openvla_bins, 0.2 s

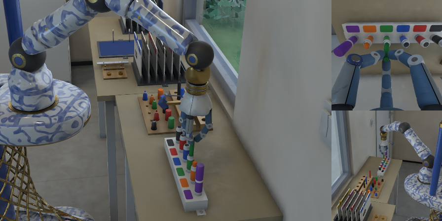R 76 76 1336, -4 86 50, 34 -46 82, 7, tips 0 -13 146, 9 5 146, -10 5 146. Base. Camera 867, 3 -87 -49

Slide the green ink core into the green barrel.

127 151 141 128 128 128 0 128 128 128 128 128 128 128 128 128 128 128 128
